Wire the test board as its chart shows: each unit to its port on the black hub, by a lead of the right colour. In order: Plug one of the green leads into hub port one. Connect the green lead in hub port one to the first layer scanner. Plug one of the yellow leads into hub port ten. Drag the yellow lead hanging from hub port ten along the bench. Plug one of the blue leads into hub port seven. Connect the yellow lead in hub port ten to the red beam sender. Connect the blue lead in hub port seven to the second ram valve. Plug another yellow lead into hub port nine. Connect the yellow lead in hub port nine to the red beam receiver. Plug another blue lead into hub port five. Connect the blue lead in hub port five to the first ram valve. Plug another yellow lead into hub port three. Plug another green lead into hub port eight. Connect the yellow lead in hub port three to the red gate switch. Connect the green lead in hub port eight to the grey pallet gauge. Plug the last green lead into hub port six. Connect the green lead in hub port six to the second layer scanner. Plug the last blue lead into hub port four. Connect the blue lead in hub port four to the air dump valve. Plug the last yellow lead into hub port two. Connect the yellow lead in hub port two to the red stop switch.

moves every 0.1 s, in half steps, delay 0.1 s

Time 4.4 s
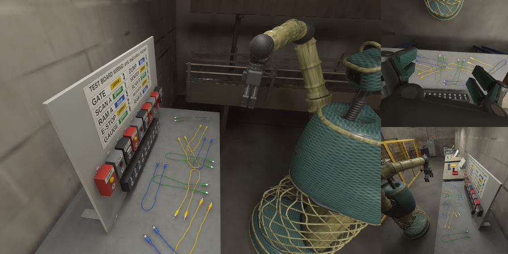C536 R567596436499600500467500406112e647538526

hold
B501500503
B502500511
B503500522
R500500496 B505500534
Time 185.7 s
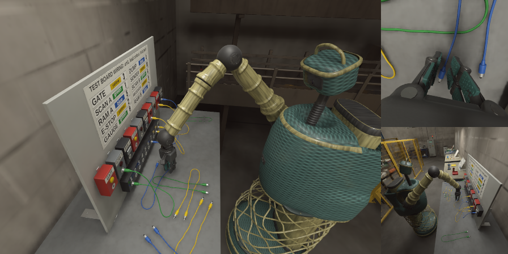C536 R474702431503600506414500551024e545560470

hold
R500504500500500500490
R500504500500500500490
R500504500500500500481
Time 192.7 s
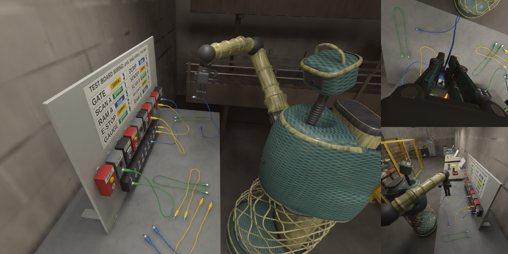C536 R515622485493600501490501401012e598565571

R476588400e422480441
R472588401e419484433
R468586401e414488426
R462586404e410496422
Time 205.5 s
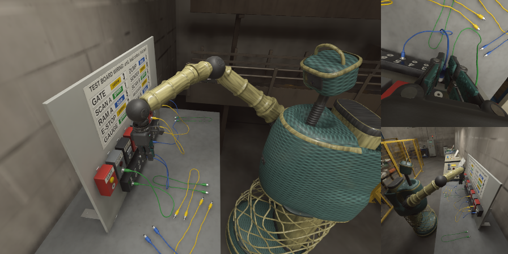C536 R454646397505600500490500400012e530578487

hold
hold
hold
hold
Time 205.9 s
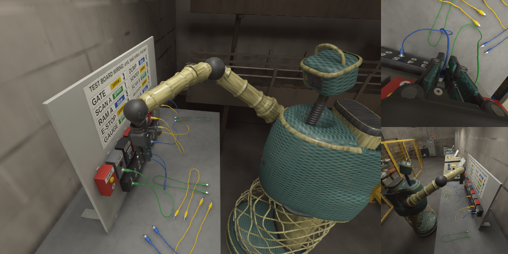C536 R453646397504600500490500400012e530578487

hold
R500498502
hold
hold
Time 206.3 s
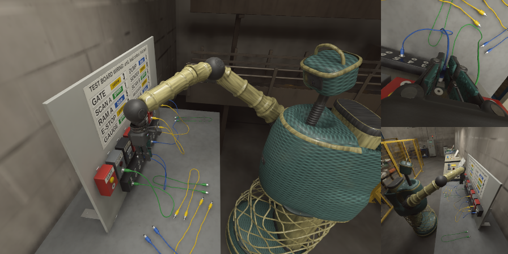C536 R453646397504600500490500401012e530578487

R500500500
hold
hold
R485496494
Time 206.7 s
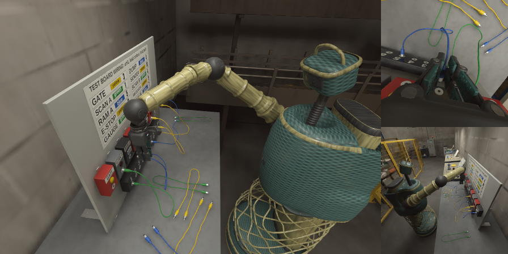C536 R453646397504600500490500401012e530578487

R473492491
R475496493
R482500498
R482500502
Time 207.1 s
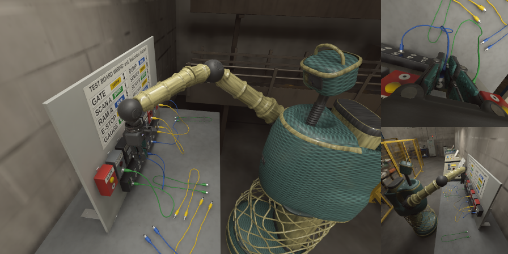C536 R448645396504600500490500401012e528580483

R482500502
R480500502
R478500503e491514493
R480500502
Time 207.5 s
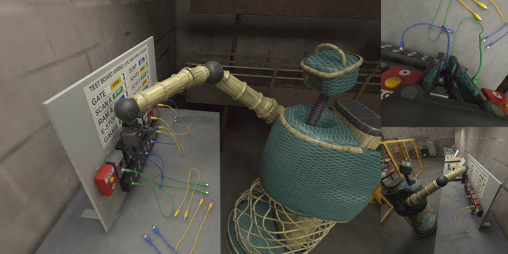C536 R445645396505600500490500401012e527583481

hold
hold
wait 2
R496500500
R502500500
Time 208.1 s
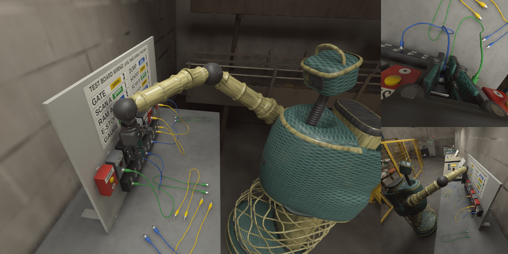C536 R445645396505600500490500401012e527583481

hold
R502500500
hold
hold
hold
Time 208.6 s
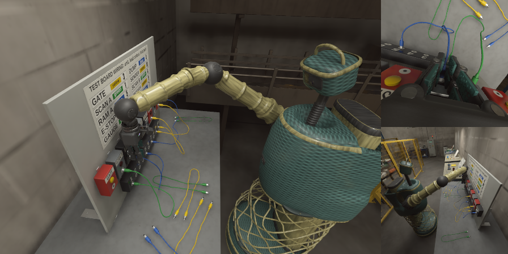C536 R445646396504600500490500401012e527582482

R502500500500500500521
hold
hold
R500498500
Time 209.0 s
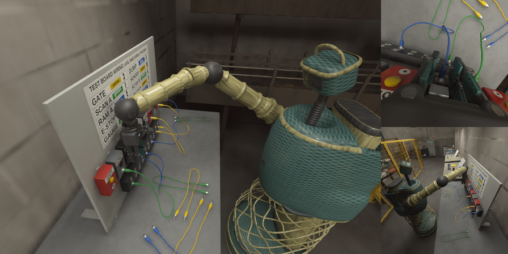C536 R445646396504600500490500401033e527582482

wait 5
R502500498
hold
hold
hold
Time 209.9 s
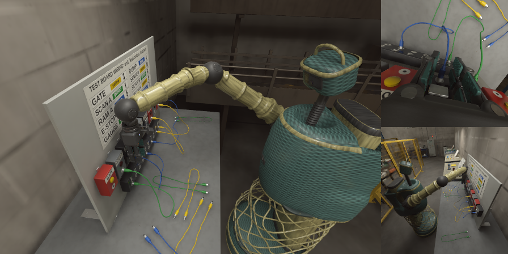C536 R445645396504600500490500401033e527582482

R508484499
R517470494
R540470485500496500500
R564482476500490500500e516474514
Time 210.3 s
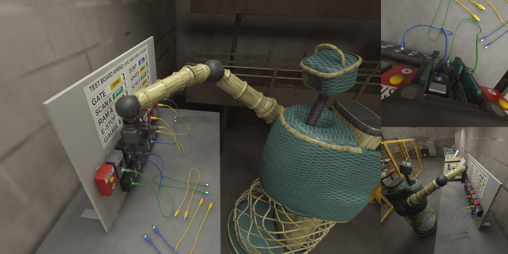C536 R450641395504600500491500400033e530578482

R577508471500472502500e513480523
R583534468500452504500e507490523
R579554466500440504500e499504522
R571560467498438504500e492514521
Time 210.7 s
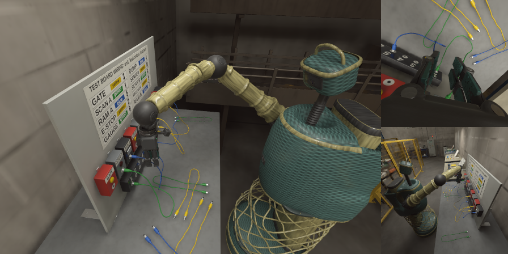C536 R467647388500600501524501403033e532576487

R565564470496436502500e486522520
R563568470496434502500e482528516
R559572469497436504500e479536513
R555576469494436503500e477542509
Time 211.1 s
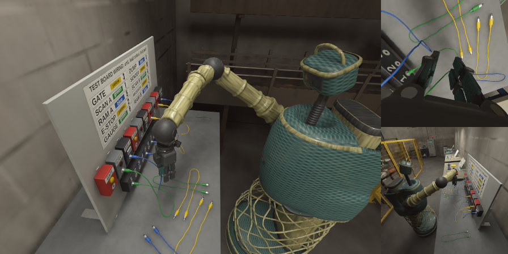C536 R481663381497600498567501426033e528581490

R551580470494440503500e472546505
R547584470496446502500e471550497
R535588470496464500500e472550485
R519586472498484500500e477544477
